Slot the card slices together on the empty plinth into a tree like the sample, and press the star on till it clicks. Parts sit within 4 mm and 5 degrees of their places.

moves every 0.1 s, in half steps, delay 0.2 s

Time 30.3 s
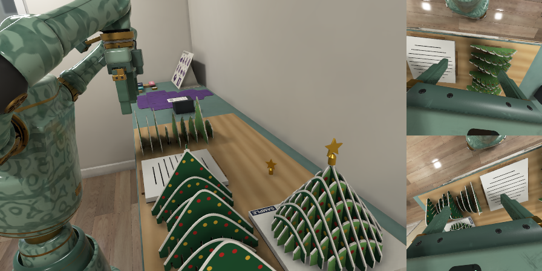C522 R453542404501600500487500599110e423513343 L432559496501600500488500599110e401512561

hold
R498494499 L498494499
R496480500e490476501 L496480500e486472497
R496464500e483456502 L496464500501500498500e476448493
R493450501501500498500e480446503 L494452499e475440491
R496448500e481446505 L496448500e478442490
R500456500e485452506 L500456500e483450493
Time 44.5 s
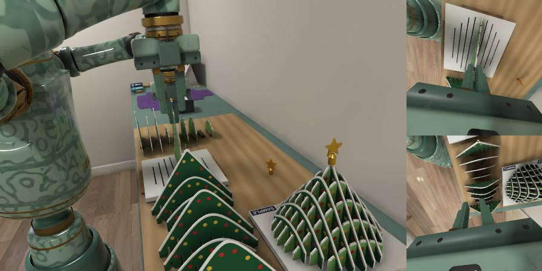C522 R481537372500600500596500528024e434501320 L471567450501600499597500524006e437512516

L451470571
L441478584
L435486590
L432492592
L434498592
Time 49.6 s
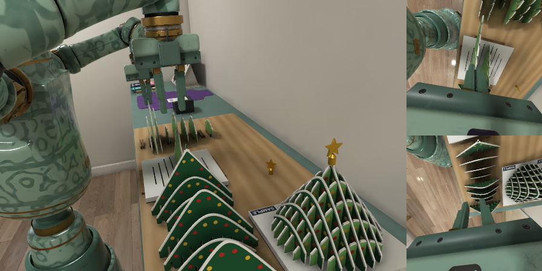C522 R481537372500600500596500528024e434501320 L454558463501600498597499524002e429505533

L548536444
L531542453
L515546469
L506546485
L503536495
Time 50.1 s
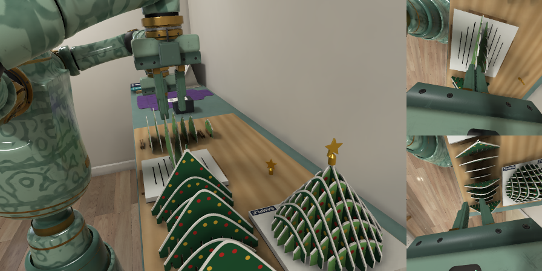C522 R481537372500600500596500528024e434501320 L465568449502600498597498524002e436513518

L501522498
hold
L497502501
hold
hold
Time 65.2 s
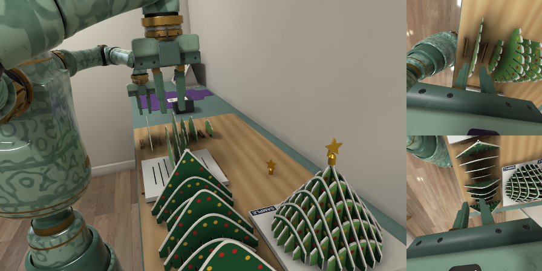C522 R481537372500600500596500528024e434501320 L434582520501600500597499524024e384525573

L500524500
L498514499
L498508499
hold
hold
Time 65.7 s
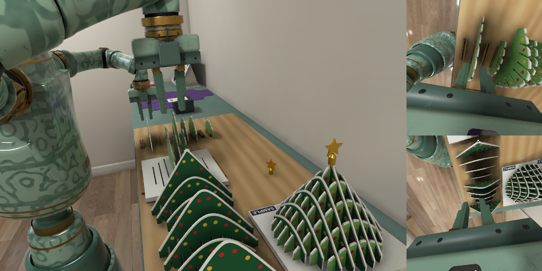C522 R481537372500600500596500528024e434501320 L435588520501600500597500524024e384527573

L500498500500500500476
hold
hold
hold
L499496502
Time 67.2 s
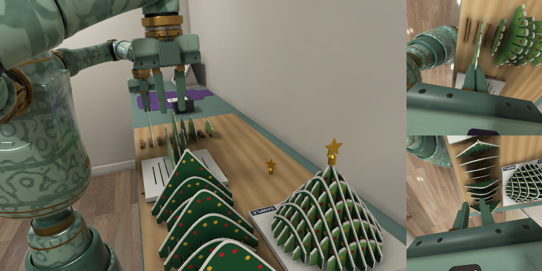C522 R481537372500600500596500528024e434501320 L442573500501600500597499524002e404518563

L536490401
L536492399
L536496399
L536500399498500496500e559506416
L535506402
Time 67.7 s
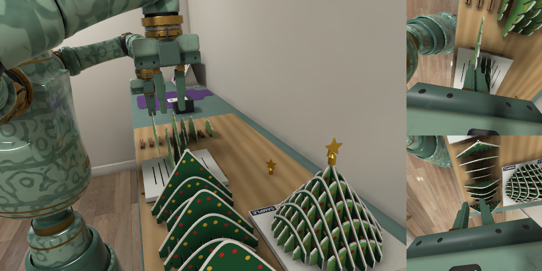C522 R481537372500600500596500528024e434501320 L452570470501600499597499524002e425513541

L533512409
L528520422
L521526438
L515534460
L509536480
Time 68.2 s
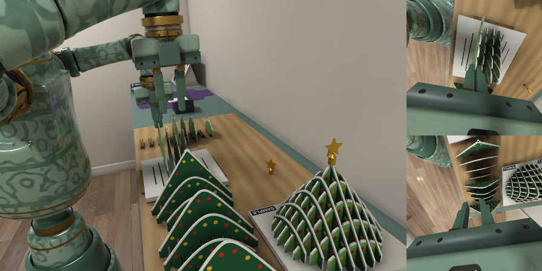C522 R481537372500600500596500528024e434502320 L459574449502600498597499524002e436516520

L504530493
L500520500
L497510501498500499500
hold
hold
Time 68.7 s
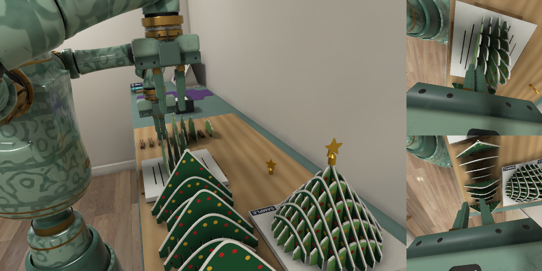C522 R481537372500600500596500528024e434502320 L460581447502600497597498524002e437521518

hold
L500502500
L503504499
L501506498
L498510499
L497510501
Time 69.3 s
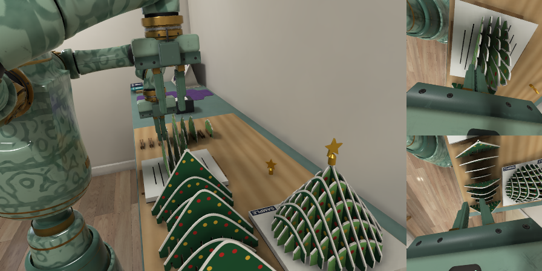C522 R481537372500600500596500528024e434502320 L461582447502600497597498524002e437522517

L498506503
L499504506
L498506503
L500508500
L499508497503500499500
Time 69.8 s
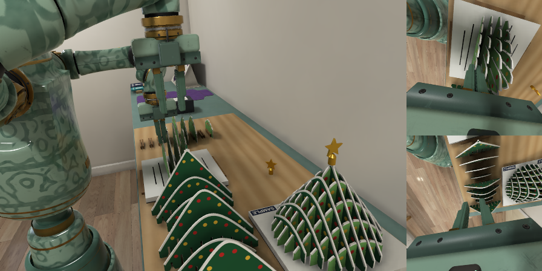C522 R481537372500600500596500528024e434502320 L461584447502600497597498524002e437524518

L500508496504500500500
L500508496504500500500
L499506497
hold
hold
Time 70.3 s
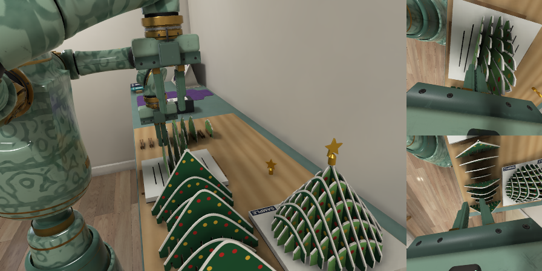C522 R481537372500600500596500528024e434502320 L461587446502600499597498524002e438524516

L500500500500500500510
L500500500500500500506
L500498500
L500488500
L500474500
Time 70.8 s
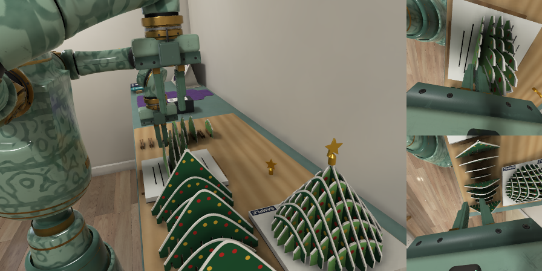C522 R481537372500600500596500528024e434502320 L461587446502600500597498524006e438524516

L499456506
L499442513
L498440529
L499446543
L500454564
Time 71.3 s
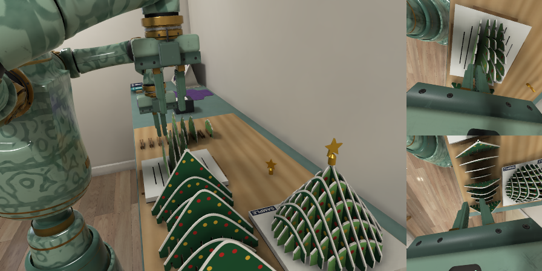C522 R481537372500600500596500528024e434502320 L461573451503600499597498524006e436516519

L500464585
L500474597e463494578
L499482603501500503500e458504578
L500490606e455510576
L500496606
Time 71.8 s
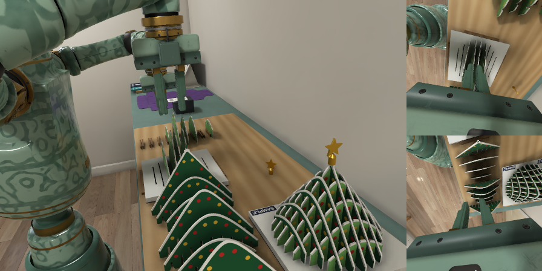C522 R481537372500600500596500528024e434501320 L461565475502600499597498524006e427512538

L500498606
L501498604502500501518
L500504606
L499508603
L499516598
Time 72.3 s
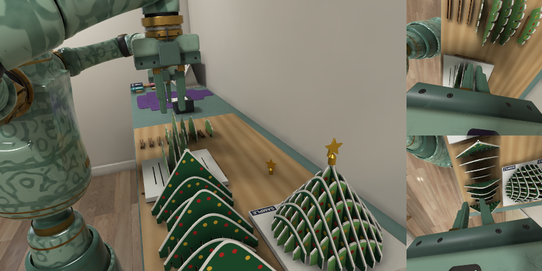C522 R481537372500600500596500528024e434502320 L462565504501600499597499524024e413516556

L500526594
L500534578
L501540560502500501500
L500542537
L499542518500500500500
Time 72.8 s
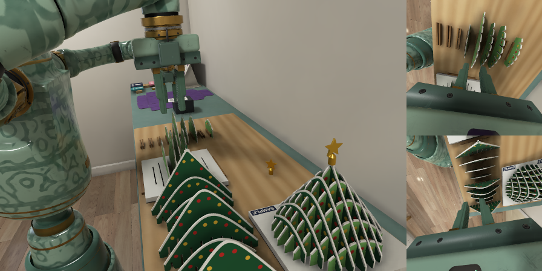C522 R481537373500600500596500528024e434502320 L462574525501600500597499524024e401523565

L500534509
L498522503
L498510499
L499502497
hold
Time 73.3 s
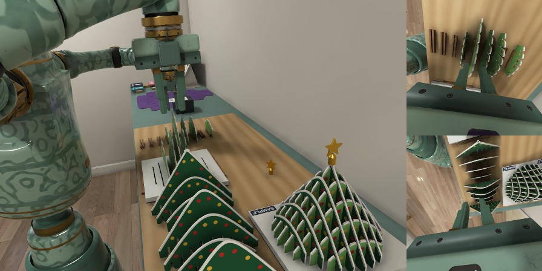C522 R481537372500600500596500528024e434502320 L462581527501600500597499524024e400527566

hold
L500512500
L500524500
L499528502
L497524501
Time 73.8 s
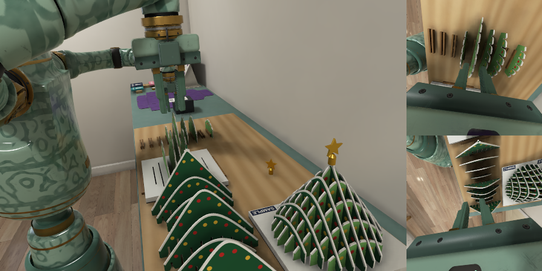C522 R481537372500600500596500528024e434501320 L462584527501600500597499524024e400528566

L498516499
L500506500
L500502500
hold
L498500499500500500476
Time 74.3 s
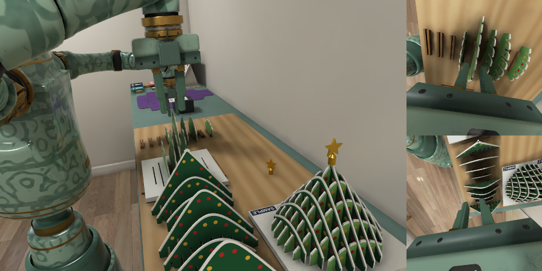C522 R481537372500600500596500528024e434501320 L462588527501600500597499524024e400531566

hold
hold
hold
L500496500
L500484500
L501470498
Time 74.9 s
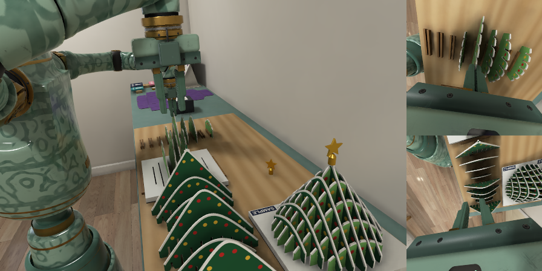C522 R481537372500600500596500528024e434502320 L462587527501600500597499524002e400530566

L501460489
L506456478
L512456454499500502500
L518460432
L523468414
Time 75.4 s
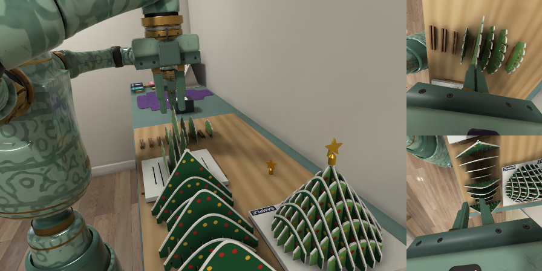C522 R481537373500600500596500528024e434501320 L464577521500600499597500524002e404525564

L527474403498500499500
L529480399
L528486398
L529490397498500499500
L529492397
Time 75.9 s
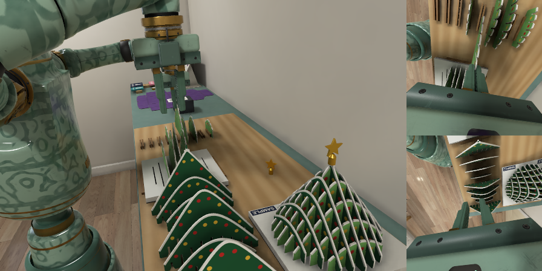C522 R481537372500600500596500528024e434501320 L471571496500600499597500524002e421519549

L529494397498500499500
L528498398497500498500
L527504400
L525510406
L522518421498500499500
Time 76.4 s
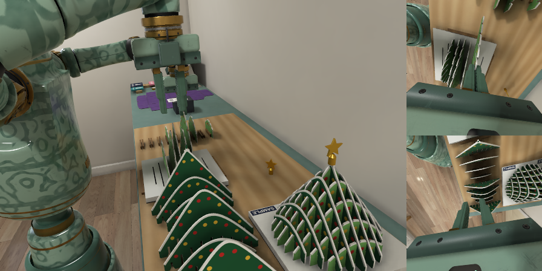C522 R481537372500600500596500528024e434501320 L478570467500600497597501524002e434518527

L517526438
L512534463
L506536481
L502530492
L499520497
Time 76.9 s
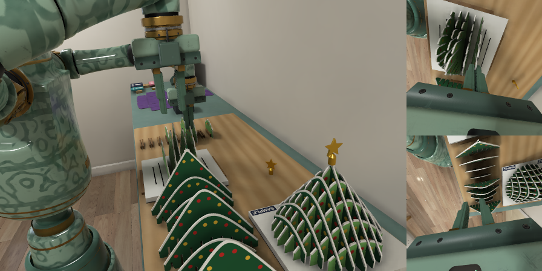C522 R481537372500600500596500528024e434501320 L482578453500600497597501524002e438523512

hold
L499502502
hold
hold
hold
L500500500
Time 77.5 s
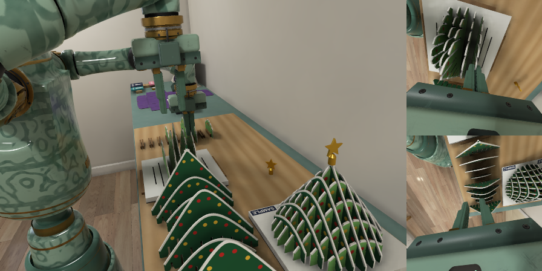C522 R481537372500600500596500528024e434501320 L483581452500600497597501524002e439525512

L500504500
L498508499
L498510499
L497508501
L498506503
L498504503
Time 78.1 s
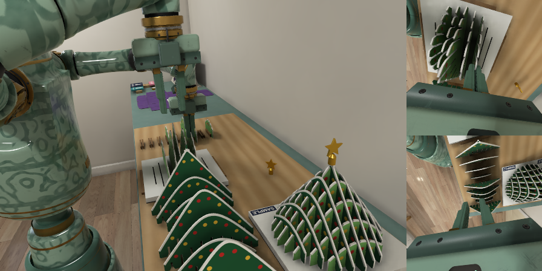C522 R481537372500600500596500528024e434502320 L483583452500600497597501524002e439526512

L498506503
L498508499
L499508497502500501500
L500508496503500502500
L500508496504502500500
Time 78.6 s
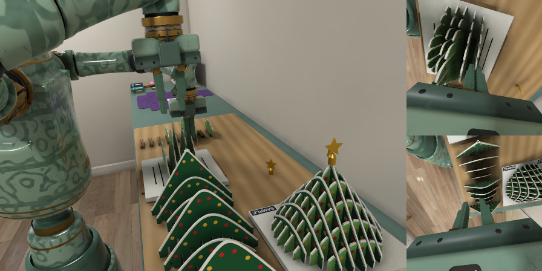C522 R481537372500600500596500528024e434501320 L482585452500600497597501524002e439527512

hold
L500500500500500500500
hold
hold
L498500499500500500510
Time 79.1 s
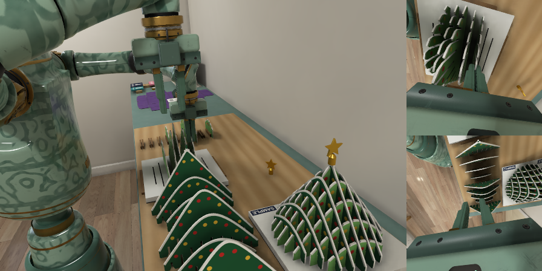C522 R481537372500600500596500528024e434501320 L483586452499600499597501524002e439528510

L498500499500500500506
hold
L499498502
hold
L500488500
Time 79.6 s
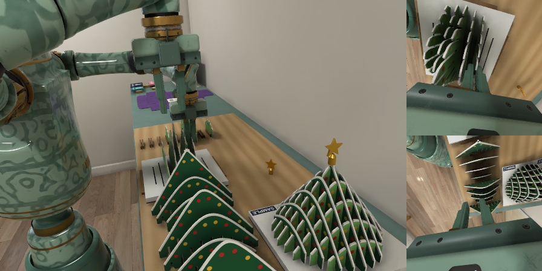C522 R481537372500600500596500528024e434501320 L483587452499600499597501524006e439528510

L500474500
L498462508
L496458519
L493462540
L488468562
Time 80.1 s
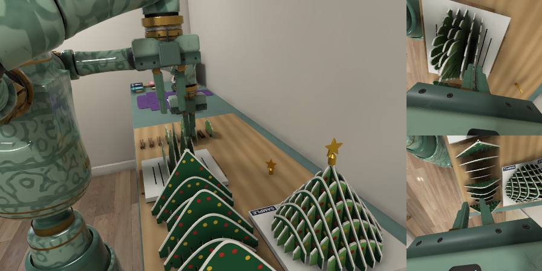C522 R481537372500600500596500528024e434501320 L482578455499600499597501524006e439523512

L487476584
L484484597
L482490605
L482496605
L483502607
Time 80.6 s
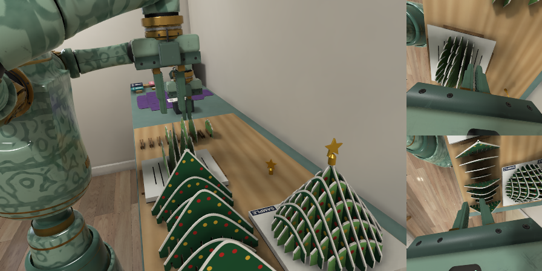C522 R481537372500600500596500528024e434502320 L479573479500600499597501524006e432520532

L482504605503500499518
L482508605
L482510605
L483516603
L483520599
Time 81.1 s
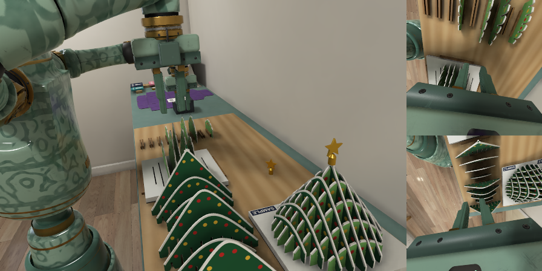C522 R481537372500600500596500528024e434502320 L475575506501600499597500524024e418522552

L485528588
L487532571
L492536551
L495538529
L497532514
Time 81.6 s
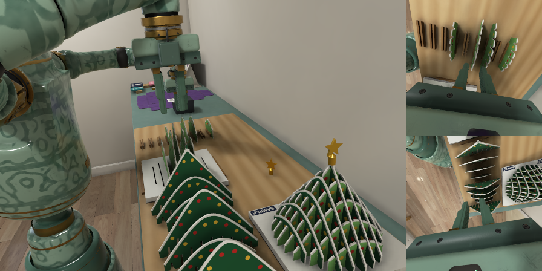C522 R481537373500600500596500528024e434502320 L472583527500600499597500524024e407528562

L497522505
L500510500
hold
hold
hold
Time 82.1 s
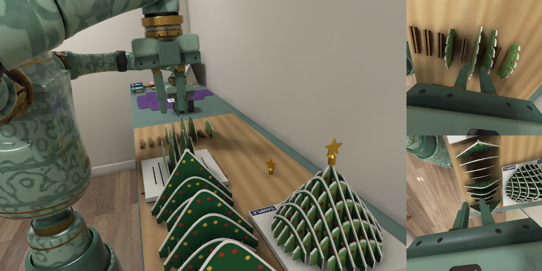C522 R481537372500600500596500528024e434501320 L471588529500600500597500524024e406531562

L497512501
L497524501
L500528500
L500524500
L498516499
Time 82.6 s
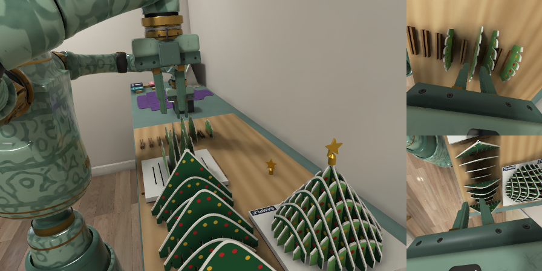C522 R481537373500600500596500528024e434501320 L471593529500600500597500524024e406533562

L498506499
hold
hold
L499500502498500499476
hold
L500500500500500500500
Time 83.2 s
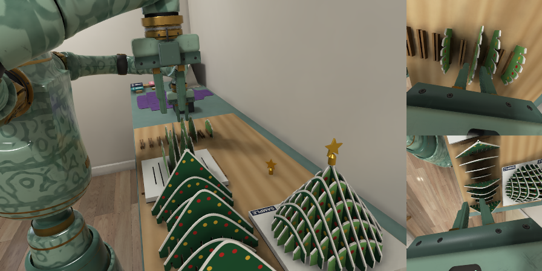C522 R481537372500600500596500528024e434501320 L471595529500600500597500524024e406535562

hold
L498496499
L498484499
L498470499
L502452492
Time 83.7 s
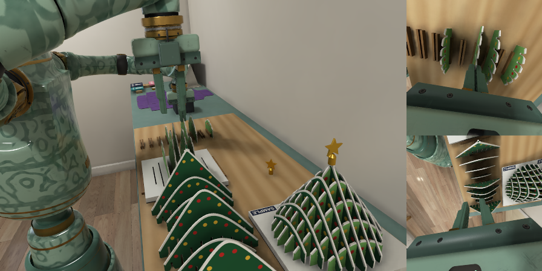C522 R481537372500600500596500528024e434502320 L471594529500600499597500524002e406534562

L503440483
L498436467
L493438452
L480442438
L464446429498500499500
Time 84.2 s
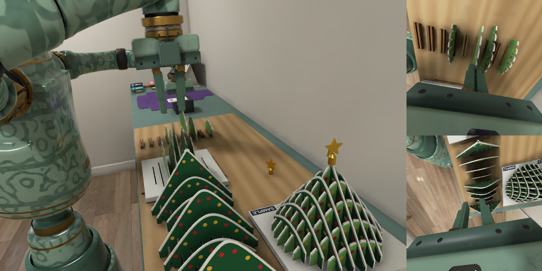C522 R481537372500600500596500528024e434501320 L471580524501600499597499524002e408526561

L454452423
L449458420
L449464416497500501500
L453468409
L462472405
